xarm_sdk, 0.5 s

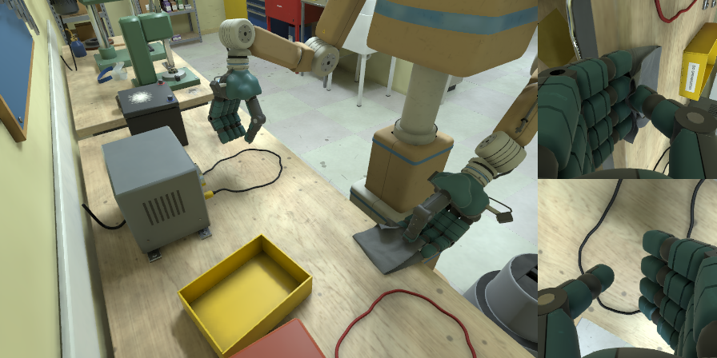R 516 -205 1041, 17 20 -96, 51 -86 -9, 30, tips 0 -29 180, 43 26 183, 14 26 183, -14 26 183, -43 26 183. L 306 276 927, 81 -2 -59, 59 -2 81, 0, tips 0 16 181, 43 -6 184, 14 -6 184, -14 -6 184, -43 -6 184. Camera 823 552 1514, -36 -69 -63, -87 50 -6
right.set_servo_cartesian([516.2, -205.2, 1041.2, -174.9, -14.5, 29.4])
right.set_gripper_position(162)
right.move_thumb(0.0, -29.3, 180.4)
right.move_index(42.7, 26.4, 183.1)
right.move_middle(14.2, 26.4, 183.1)
right.move_ring(-14.2, 26.4, 183.1)
right.move_little(-42.7, 26.4, 183.1)
left.set_servo_cartesian([306.0, 276.2, 927.1, 126.0, -0.4, 88.1])
left.set_gripper_position(0)
left.move_thumb(0.0, 16.2, 181.1)
left.move_index(42.7, -5.6, 184.5)
left.move_middle(14.2, -5.6, 184.5)
left.move_ring(-14.2, -5.6, 184.5)
left.move_little(-42.7, -5.5, 184.4)

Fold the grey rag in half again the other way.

right.set_servo_cartesian([516.1, -205.3, 1041.2, -174.9, -14.5, 29.4])
right.set_gripper_position(164)
right.move_thumb(0.0, -30.0, 180.5)
right.move_index(42.7, 26.5, 183.1)
right.move_middle(14.2, 26.5, 183.1)
right.move_ring(-14.2, 26.5, 183.1)
right.move_little(-42.7, 26.5, 183.1)
left.set_servo_cartesian([309.7, 275.5, 932.2, 126.0, -0.4, 88.2])
left.move_thumb(0.0, 16.7, 179.6)
left.move_index(42.7, -11.6, 183.5)
left.move_middle(14.2, -11.6, 183.5)
left.move_ring(-14.2, -11.6, 183.5)
left.move_little(-42.7, -11.5, 183.4)
